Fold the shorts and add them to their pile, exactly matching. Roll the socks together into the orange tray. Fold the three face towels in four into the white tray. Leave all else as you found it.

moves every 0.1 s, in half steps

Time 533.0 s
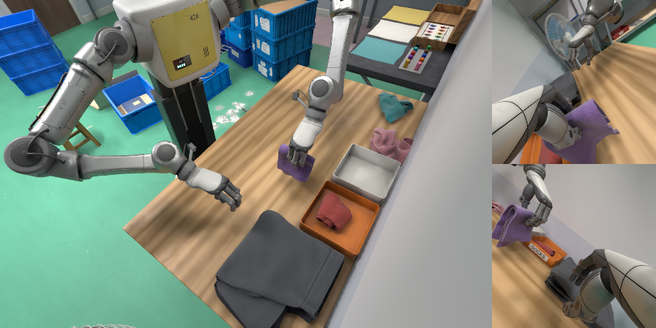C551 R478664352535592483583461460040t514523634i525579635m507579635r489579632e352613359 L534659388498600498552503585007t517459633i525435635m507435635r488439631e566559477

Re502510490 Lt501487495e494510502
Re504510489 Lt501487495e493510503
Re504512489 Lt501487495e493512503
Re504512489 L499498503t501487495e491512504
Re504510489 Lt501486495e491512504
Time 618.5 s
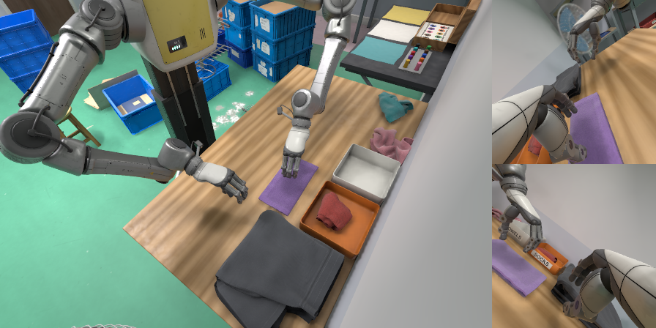C551 R483666359542588480580453462040t514523634i525579636m507579636r489579632e374587349 L529677392498599486534514593063t512489634i525409636m507409635r489409631e571578484

R489492490503500507500 L494510476516526497500
R492492491503500507500 L496508480514522496500t500502500i500498500r500498500
R492492492502498506500 L494510485512518497500t500502500m500499500
R495492493502498504500 L496510491508514499500m500498500
R494494496502500504500 L498512494506510499500i500499500r500499500
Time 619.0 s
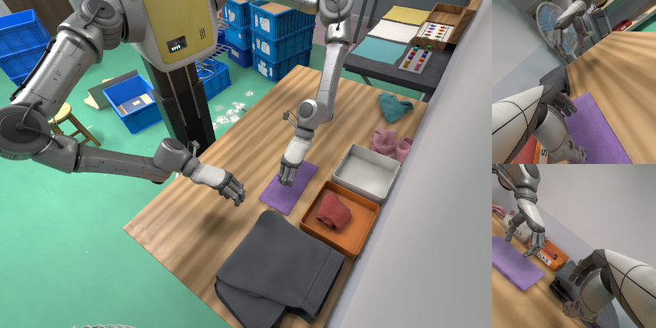C551 R481665356538591482582458461040t514523634i525579636m507579636r489579632e372582349 L528680387499600497550503586068t512491634i525407636m507407635r489406631e566577474

R497496499 L500514500t500501500
R498496501501500502500 L501514502
R500496500 L499518503
R498496501 L499520503
R498496501 L499522503
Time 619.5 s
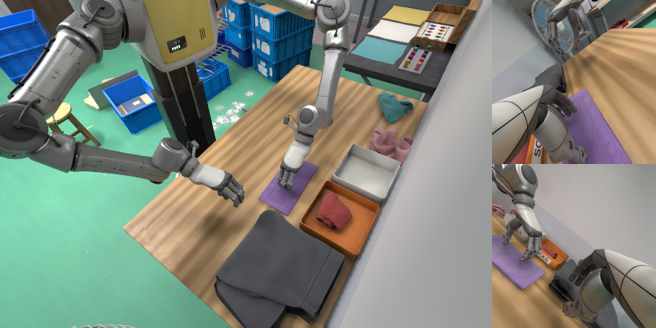C551 R480664355536592483583460461040t514523634i525579636m507579636r489579632e372580348 L528685387499600498551502586069t512492634i525406636m507406635r489406631e565581473

R498496501501500502500 L499520503
L499520503
R500496500 L501520502
L501514502
R498498501 L499510503
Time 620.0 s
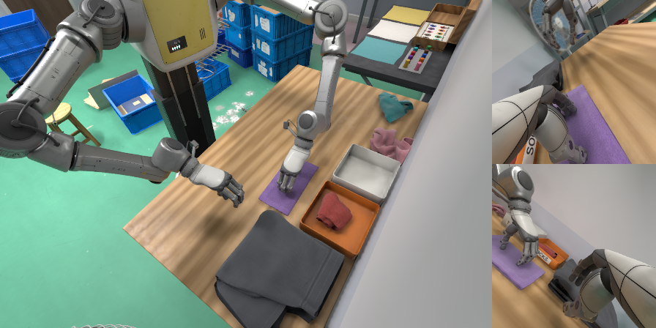C551 R480664355536592483583461461040t514523634i525579636m507579636r489579632e372580348 L528690387499600498551502586069t512492634i525406636m507406635r489406631e564587473

L499506503
hold
hold
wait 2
R502498504 Lm499500501
hold
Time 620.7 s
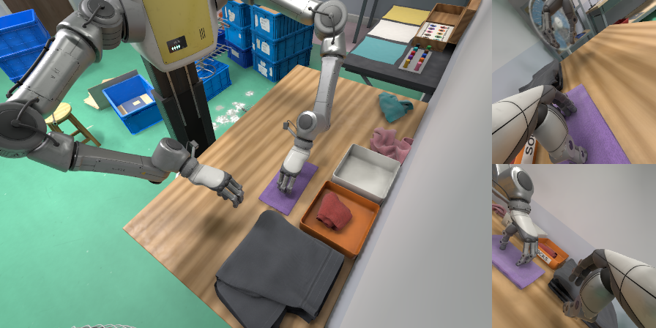C551 R480664355536592483583461461040t514523634i525579636m507579636r489579632e372580348 L528690387499600498551502586069t512492634i525407636m507406635r489406631e563587473

hold
R501496502
hold
R501498502
L500500504r500502500
L502500506t500493500i500503500m500502499r500506500
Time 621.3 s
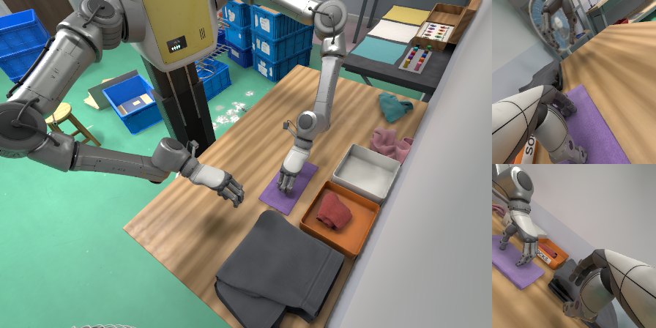C551 R480664355536592483583461461040t514523634i525579636m507579636r489579632e372580348 L528690387499600498551502586069t512492634i525406636m506406636r489406631e564587473

L503502507t501487499i500507500m500504499
L503502507t501482499i500510500m500506499
L503500507t501483498i500511499m500507499r500504500
L503500507498502501500t500486498i500510499m500508500r500506500
L503500507t500490498i500509499m500508500r500509500
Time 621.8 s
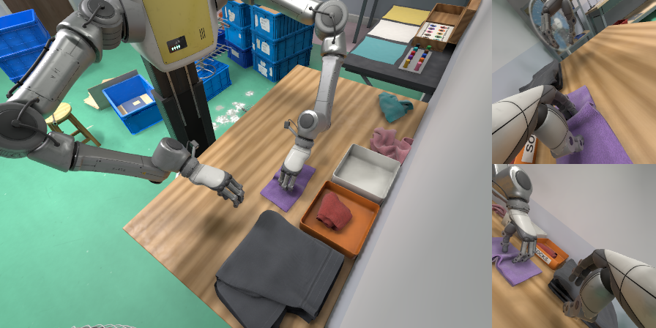C551 R480664355536592483583461461040t514523634i525579636m507579636r489579632e372580348 L529690388499600498552502585039t515472633i524419635m506415634r489415631e564588475

L503500507t499497500m500507500r500508500
L503500507t499500500i500502500m500504500
L503500507t498506501i500498500m500500501r500499500
L503500507500502500500t498508502i500497501
L505500507t498508502i500497501r500497500
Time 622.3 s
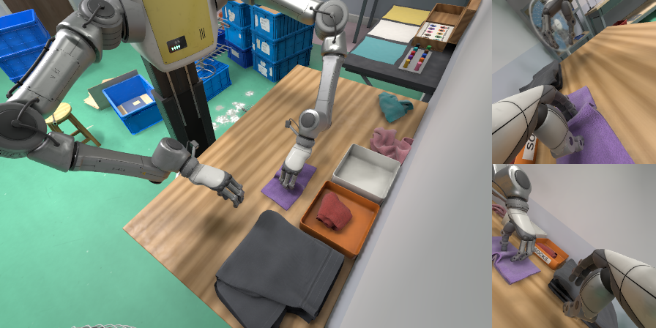C551 R480664355536592483583461461040t514523634i525579636m507579636r489579632e372580348 L530690389499600497553503585038t514475634i525421635m506419635r489420631e565588476

L505500507t499503501i500499501r500501500
L503502507t500496500i500503500m500502500r500505500
L503502507500502500500t501489498i500506499m500504499r500506500
L503500507t501484496i499510498m500506498
L503500507498502501500t501485496i499509498m500506499r500503500
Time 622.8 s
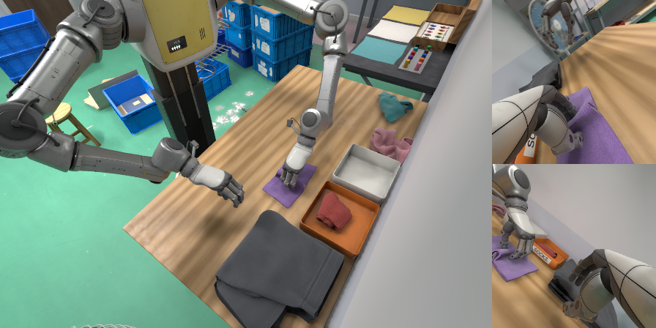C551 R480664355536592483583461461040t514523634i525579636m507579636r489579632e372580348 L531690390499600497554503584027t516467633i524425635m506422634r489425631e565588477

L503500507t500489497m500505499r500502500
L503500507t499494499i500505499m500504500r500503500
L503500507500502500500t499496500m500504500r500503500
L503500507t499496499i500504499r500503500
L503500507500502500500t499495499i500505500m500504500r500503500
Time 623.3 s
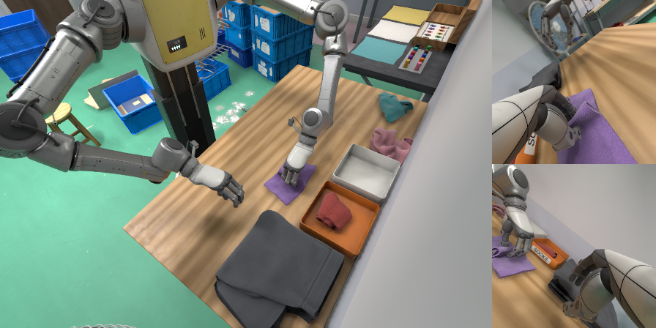C551 R480664355536592483583461461040t514523634i525579636m507579636r489579632e372580348 L532690391498600497555504584011t518457631i524431633m506429634r489430631e566589479

L503500507498502501500t499495499r500503500
L503500507t499495499i500505499m500503500
L503500507t500494498i500506498m500504499r500503500
L503500507t500494498
L502500506498500501500t500494498i499506499r500502500
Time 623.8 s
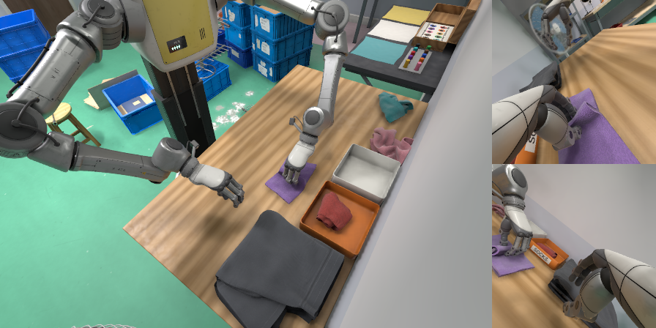C551 R480664355536592483583461461040t514523634i525579636m507579636r489579632e372580348 L532690393498600496555505583008t518457631i525433634m506431634r489433631e567590481

Lt500494498
Lt500493498r500501500
Lt500493498i500507498m500503500r500502500
Lt500493498
Lt500492497m500504499
Lt500492497i499508498
Lt500492497
Lt500492497r500501500
Lt500492497
Lt500492497
Lt500492497
Lt500492497r500501500
Lt500492497
Lt500492497
Lt500492497
Lt500492497
Lt500493498i500507498
L501498502t499500500i500504499m500502500r500499500
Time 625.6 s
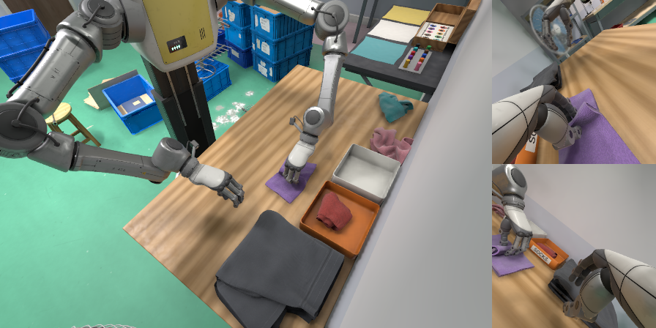C551 R480664355536592483583461461040t514523634i525579636m507579636r489579632e372580348 L532690393497600495555506583008t518457632i525433635m507432634r489435632e567591482

L501496502t498508502i500499500m500500501r500496499
Lt498510503i500498501m500499501
L501496502t498511502i500497500m500498500r500496500
L499496503t498509501i500497500m500498500
L499496503t499508500i500497500m500497500r500497500
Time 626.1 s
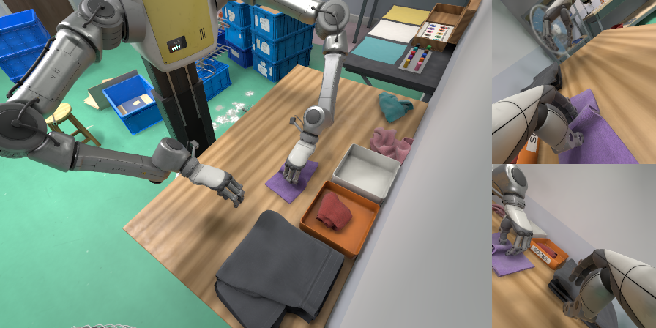C551 R480664355536592483583461461040t514523634i525579636m507579636r489579632e372580348 L533690393497600495555506583021t515468634i525431635m507431635r489430631e567590482

L499496503502500499500t499507500m500497500r500497500
L498498501t499506500i500497500m500497500r500497500
L497498499502500499500t499506500i500497500m500497500r500497500
L497498499t499505500i500496500m500497500r500496500
L497496499502500499500t499505500i500497500m500497500r500496500
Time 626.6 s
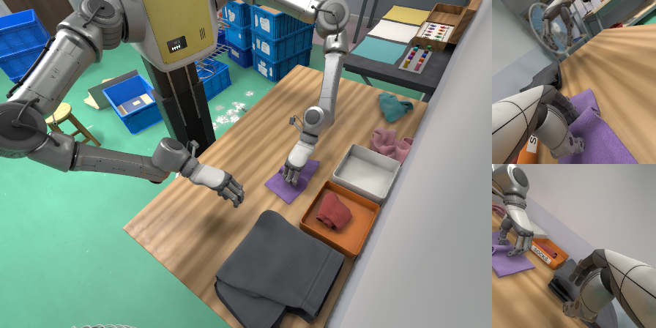C551 R480664355536592483583461461040t514523634i525579636m507579636r489579632e372580348 L532689392498600497555504583036t514478634i525425635m507425635r489425631e567589480

L497498499t499504500i500496500m500496500r500496500
Lm500496500r500497500
Lt500499500
L498500501t500497500i500499500
L498502501
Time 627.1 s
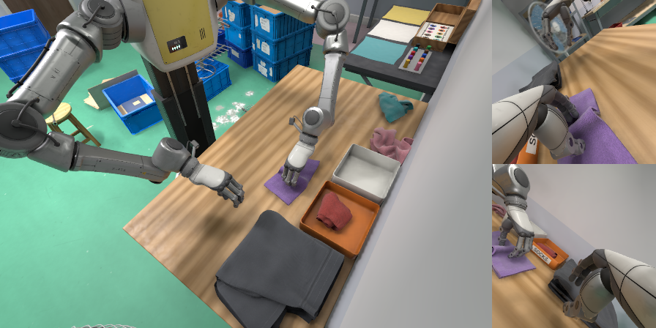C551 R480664355536592483583461461040t514523634i525579636m507579636r489579632e372580348 L532690392498600497555503583041t514479634i525422635m507421635r489421631e566588479

L499506503
Lt500498500
hold
hold
L502502504500502500500t500497500i500501500m500501500r500502500
L502502506t500496499r500504500
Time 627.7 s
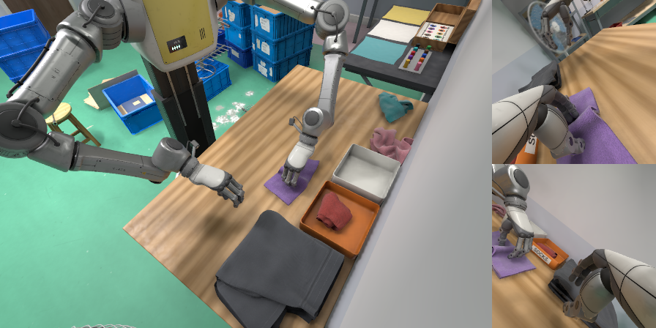C551 R480664355536592483583461461040t514523634i525579636m507579636r489579632e372580348 L532690392498600497556503583040t514478634i525422635m507421635r489421631e566589479

L503502507t501489498i500505499m500503499r500505500
L503502507500502500500t501484496i499509498m500505499r500504500
L503500507t501484496i499509498
L503500507498502501500t500489498i500507499m500504500r500502500
L503500507498502501500t499494499i500505500m500503500r500503500
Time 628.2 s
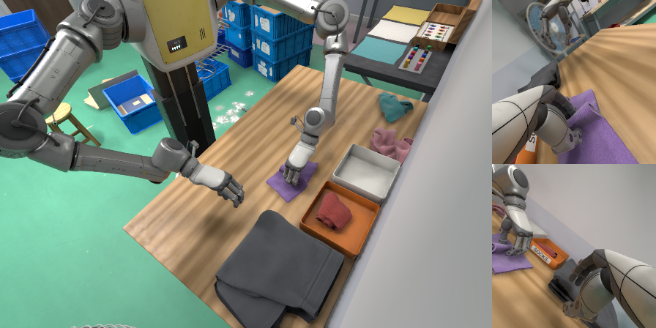C551 R480664355536592483583461461040t514523634i525579636m507579636r489579632e372580348 L533690393498600497557503582015t517461631i524431633m507427634r489427631e566589481

L503500507t499495500i500504500m500504500r500504500
Lt499495499i500505499m500504499r500504500
L502500506t499494499i500506499m500504500r500504500
L505500507498500501500t499494499m500504500r500504500
L505498507t499494499i499506499
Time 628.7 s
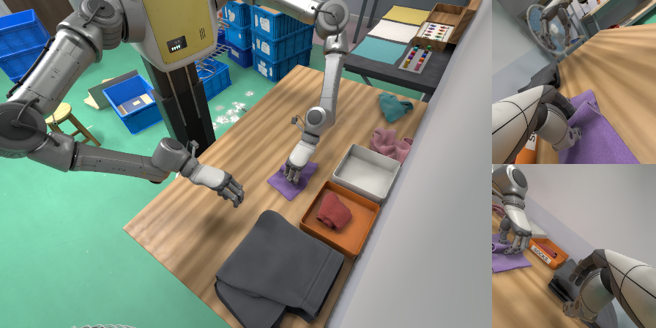C551 R480664355536592483583461461040t514523634i525579636m507579636r489579632e372580348 L534690394498600496557504582009t517458631i525433634m507431634r489433632e567590482

Lt500493498i499507498m500504499r500503500
L502500504t500492497i499508498m500505499r500503500
Lt500492497r500503500
Lt500492497
Lt500491497i499508498m499504499r500502499
Lt500491497
Lt500491497m500505499r500502500
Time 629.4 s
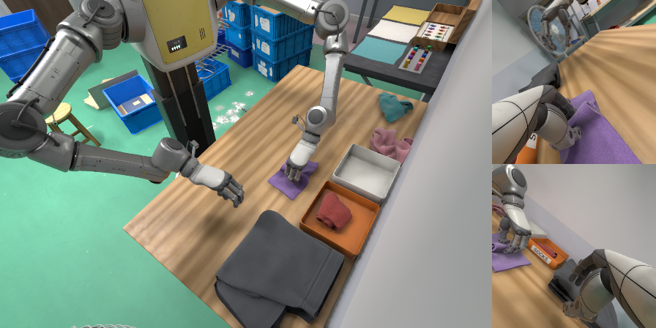C551 R480664355536592483583461461040t514523634i525579636m507579636r489579632e372580348 L534690394497600496557505582008t517458632i524434635m506433635r489436631e567590483

Lt500491497r500502500
Lt500490497i499508497
Lt500490497
Lt500490497i499509498
Lt500490497
Lt500490496m499505498r500502500
Lt501489496i500509497r500503500
Lt501488496m500506498
Lt501488496i499509497
Lt501488496
L499496503t501488496
L499490503t501488496
L499484503t501488496
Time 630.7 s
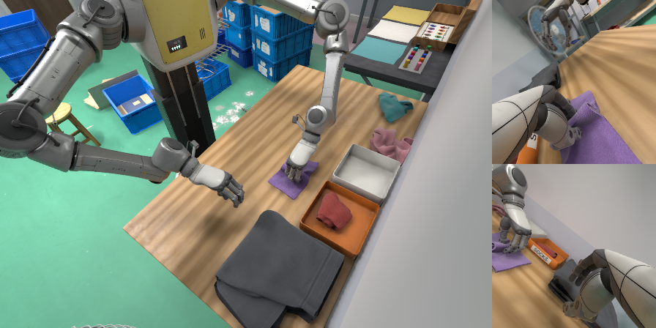C551 R480664355536592483583461461040t514523634i525579636m507579636r489579632e372580348 L534690394498600496557505582007t517458633i524435635m507434635r489439632e567590483

L501478502t501488496
L499474503t501488496
L499470503t501488496i499510497
L499468503t501488496
L501466502t501488496
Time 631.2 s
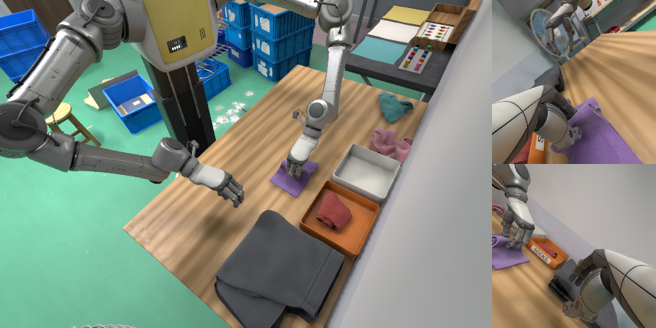C551 R480664355536592483583461461040t514523634i525579636m507579636r489579632e372580348 L534684394498600496557505582007t517458633i524435636m507434635r489439632e569584483

L499466503t501488496
L498466501t501488496r500501499
L501464502t501487496
L500460500t501487496
L499458498t501487496r500501500e503476497
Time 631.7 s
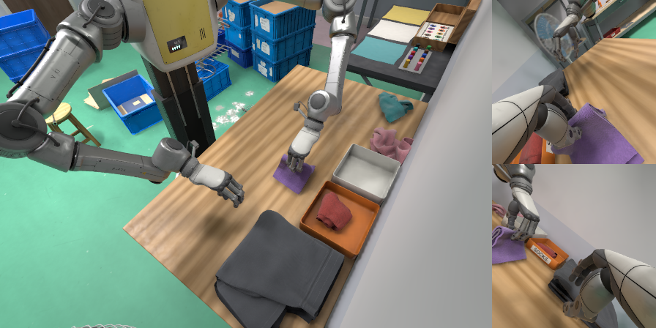C551 R480664355536592483583461461040t514523634i525579636m507579636r489579632e372580348 L534674394498600496557505582007t517458633i524435636m507434636r489440631e570576483

L500454496t501487495m499507497e502476495
L503452497t501487495r500502500
L504452494502500499500t501487495i499511496
L500460496t501487495
L501468497t501487495
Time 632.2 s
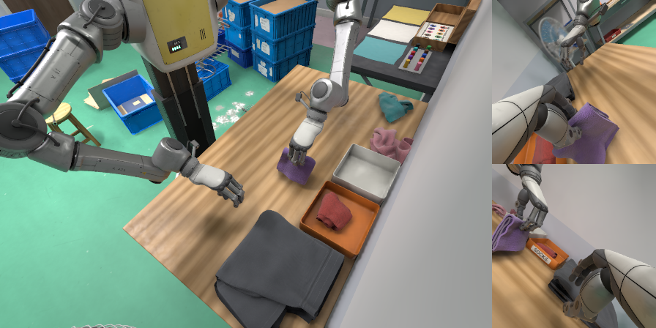C551 R480664355536592483583461461040t514523634i525579636m507579636r489579632e372580348 L535663392498600497557504582007t517458633i525436636m506434636r489441632e571566482

L500480500t501487496
L500490500t501487496
Lt501487496
L501498502t501487495
Lt501487495
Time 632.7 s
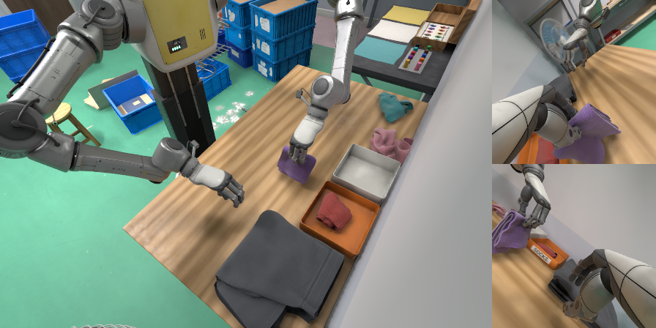C551 R480664355536592483583461461040t514523634i525579636m507579636r489579632e372580348 L535661392498600497557504582007t517458633i525436636m506434636r489441632e571564482

Lt501487495
Lt501487495
L502498504t501487495
Lt501487496m500507498
Lt501487496
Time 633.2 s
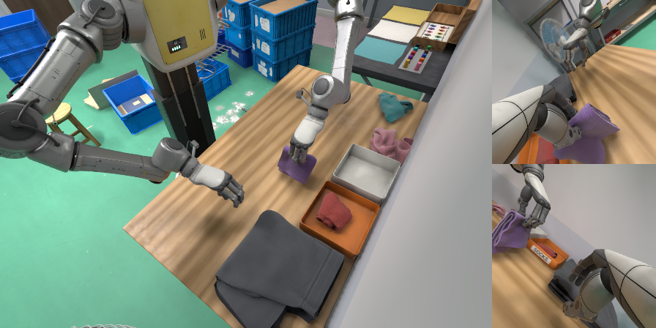C551 R480664355536592483583461461040t514523634i525579636m507579636r489579632e372580348 L535661392498600497557504582007t517458633i525436636m506435636r489441632e571564482

Lt501487495
Lt501486495
Lt501486495
Lt501486495
Lt501486495
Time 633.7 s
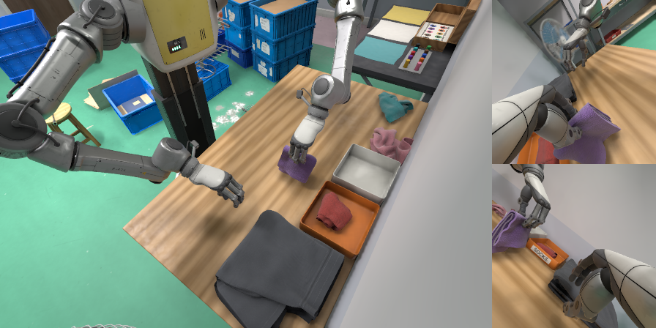C551 R480664355536592483583461461040t514523634i525579636m507579636r489579632e372580348 L535661392498600497557504582006t517458633i525436636m506435636r489441632e571564482

Lt501486495
Lt501486495
Lt501486495
Lt501486495
Lt501486495
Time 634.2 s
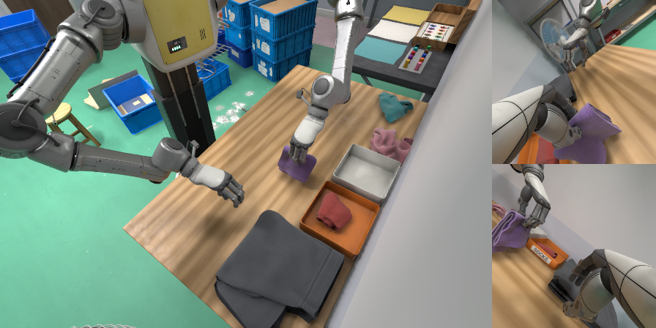C551 R480664355536592483583461461040t514523634i525579636m507579636r489579632e372580348 L535661392498600497557504582006t517458633i525436636m506435636r489441632e571564482

Lt501486495
Lt501486495
Lt501486495
Lt501486495
Lt501486495
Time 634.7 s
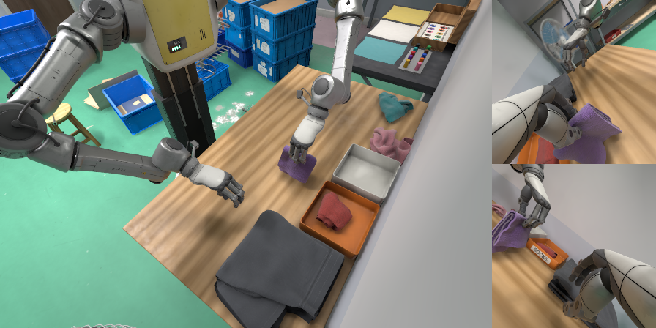C551 R480664355536592483583461461040t514523634i525579636m507579636r489579632e372580348 L535661392498600497557504582006t517458633i525436636m506435636r489441632e571564482

Lt501486495
Lt501486495
Lt501486495
R499496503 L499496503t501486495
Re507498497 Lt501486495e500508500
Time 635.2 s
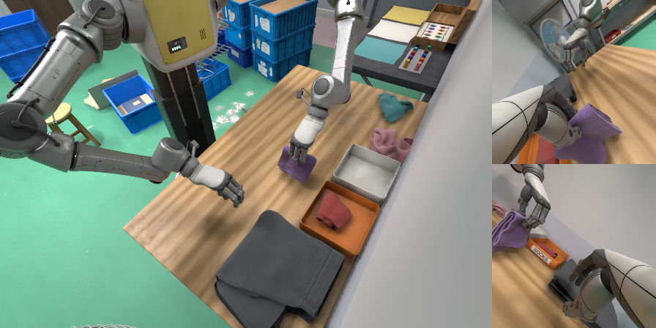C551 R480664355536592483583461461040t514523634i525579636m507579636r489579632e372580348 L535661392498600497557504582006t517458633i525436636m506435636r489441632e571564482

Re505500496 Lt501486495e500510500
Re501506497 Lt501486495e500510500
R501496502e499508498 Lt501486495e500508500
Re499510498 Lt501486495e500510500
Re497510499 Lt501486495e499512503
